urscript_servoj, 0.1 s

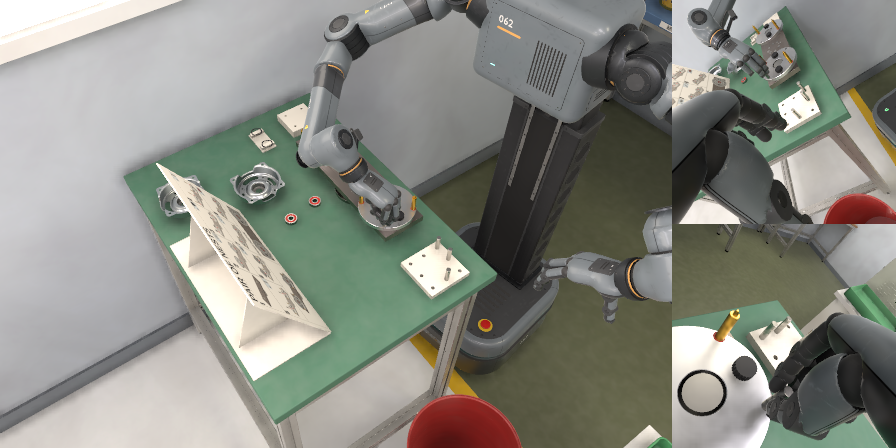R joints 44 49 -55 84 -74 69 99, 477 -65 92, -2 7 -100, -30 95 7, 2, tips 17 37 123, 24 57 125, 6 52 124, -13 42 57. L joints 7 78 7 106 117 -93 -67, 449 380 242, 0 0 -100, 0 100 0, 96, tips 17 13 122, 29 -106 123, 6 -107 125, -18 -107 121. Torso joints 739. Base. Camera 1109 502 1124, -41 -47 -78, -74 68 -3
servoj([0.7634, 0.8625, -0.9652, 1.4734, -1.2876, 1.1963, 1.7332]) # right
rq_move(251) # right
set_thumb([0.017, 0.037, 0.123]) # right
set_index([0.024, 0.057, 0.125]) # right
set_middle([0.006, 0.052, 0.124]) # right
set_ring([-0.013, 0.042, 0.057]) # right
servoj([0.1174, 1.3673, 0.1188, 1.8467, 2.0507, -1.6195, -1.1724]) # left
rq_move(0) # left
set_thumb([0.017, 0.013, 0.122]) # left
set_index([0.029, -0.106, 0.123]) # left
set_middle([0.006, -0.107, 0.125]) # left
set_ring([-0.018, -0.107, 0.121]) # left
set_torso([0.739])
set_base([0.000, 0.000, 0.0000])

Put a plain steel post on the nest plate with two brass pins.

rq_move(245) # right
set_thumb([0.017, 0.036, 0.123]) # right
set_index([0.024, 0.059, 0.125]) # right
set_middle([0.006, 0.054, 0.124]) # right
set_ring([-0.013, 0.041, 0.058]) # right
set_base([0.000, 0.000, -0.0002])
